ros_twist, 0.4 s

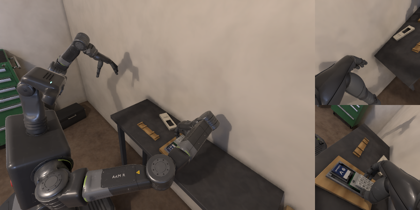R 632 -250 916, 2 1 -100, -7 100 1, 31, tips 15 24 124, 23 70 125, 7 70 125, -10 42 56, -22 42 51. L 472 284 1122, 0 0 -100, -99 17 0, 96, tips 15 12 123, 21 -106 124, 4 -106 125, -13 -107 122, -28 -104 102. Base. Camera 142 -584 1540, 54 61 -58, 78 -63 6

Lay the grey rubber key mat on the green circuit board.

right_twist: {linear: {x: 0.000, y: 0.000, z: -0.008}, angular: {x: 0.00, y: 0.00, z: 0.00}}
right_gripper: {position: 0.016}
right_thumb: {thumb_x: 0.000, thumb_y: 0.000, thumb_z: 0.000}
right_index: {index_x: 0.000, index_y: 0.000, index_z: 0.000}
right_middle: {middle_x: 0.000, middle_y: 0.000, middle_z: 0.000}
right_ring: {ring_x: 0.000, ring_y: 0.000, ring_z: 0.000}
right_little: {little_x: 0.000, little_y: 0.000, little_z: 0.000}
left_twist: {linear: {x: 0.000, y: 0.000, z: 0.000}, angular: {x: 0.00, y: 0.00, z: 0.00}}
left_gripper: {position: 0.096}
left_thumb: {thumb_x: 0.000, thumb_y: 0.000, thumb_z: 0.000}
left_index: {index_x: 0.000, index_y: 0.000, index_z: 0.000}
left_middle: {middle_x: 0.000, middle_y: 0.000, middle_z: 0.000}
left_ring: {ring_x: 0.000, ring_y: 0.000, ring_z: 0.000}
left_little: {little_x: 0.000, little_y: 0.000, little_z: 0.000}
cmd_vel: {linear: {x: 0.000, y: 0.000}, angular: {z: 0.000}}
